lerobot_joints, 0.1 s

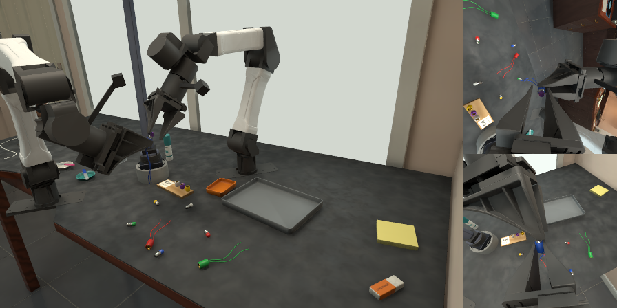R joints 29 9 96 65 38 96, 280 9 219, -29 74 -61, 90 43 9, 13. L joints 59 -23 114 46 93 -110, 277 34 236, 39 -56 -73, 7 -77 63, 27. Camera 947 42 444, -90 21 -38, 25 97 -5
{"right_j1.pos": 29.4, "right_j2.pos": 9.0, "right_j3.pos": 95.7, "right_j4.pos": 65.2, "right_j5.pos": 38.2, "right_j6.pos": 96.2, "right_grip.pos": 17, "left_j1.pos": 59.1, "left_j2.pos": -23.0, "left_j3.pos": 114.3, "left_j4.pos": 45.5, "left_j5.pos": 92.5, "left_j6.pos": -109.6, "left_grip.pos": 35}

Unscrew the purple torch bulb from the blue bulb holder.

{"right_j1.pos": 29.4, "right_j2.pos": 9.1, "right_j3.pos": 95.7, "right_j4.pos": 65.2, "right_j5.pos": 38.2, "right_j6.pos": 96.2, "right_grip.pos": 4, "left_j1.pos": 59.0, "left_j2.pos": -23.0, "left_j3.pos": 114.3, "left_j4.pos": 45.3, "left_j5.pos": 92.5, "left_j6.pos": -111.8, "left_grip.pos": 35}
